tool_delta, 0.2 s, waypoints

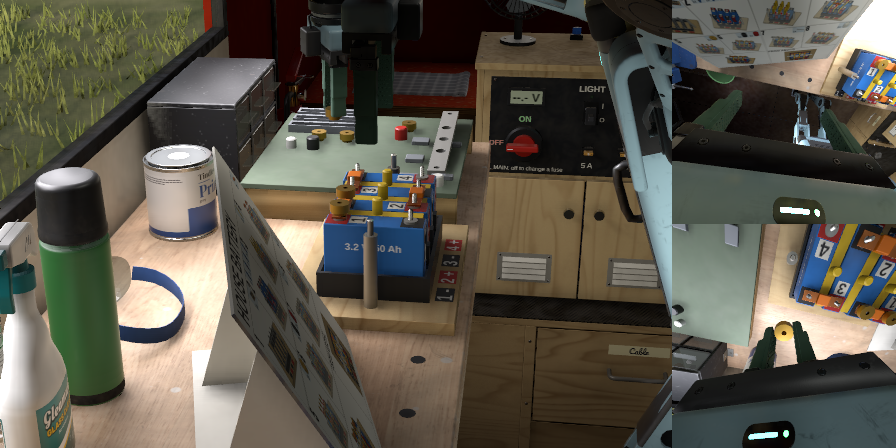R -9 454 1525, -1 100 1, 30 1 -95, 25. L 34 324 1060, 0 100 0, 17 0 99, 110. Base. Camera 669, -1 39 92, 100 2 0

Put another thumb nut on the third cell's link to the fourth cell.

R496555487500500460476 L500500500 B500500500
